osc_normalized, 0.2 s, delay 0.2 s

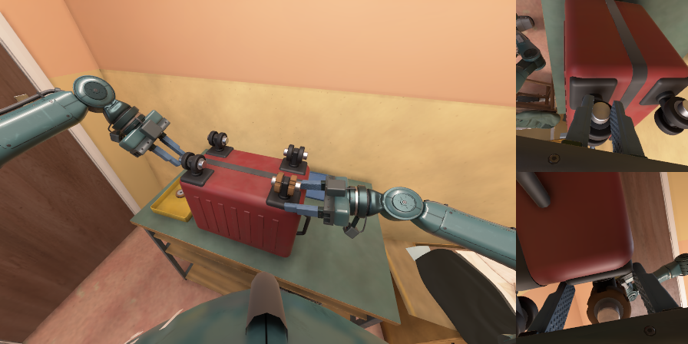R 401 -74 273, 29 93 -23, -95 30 0, 68. L 496 237 309, 8 -57 -82, 91 -29 29, 21. Base. Head 2 41. Camera 114 3 592, 76 3 -65, 3 -100 0

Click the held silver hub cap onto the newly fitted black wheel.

[0.006, 0.012, 0.006, 0.000, 0.000, 0.000, -0.05, -0.011, -0.032, 0.000, 0.000, 0.000, 0.000, 0.99, 0.000, 0.000, 0.000, 0.000, 0.000]
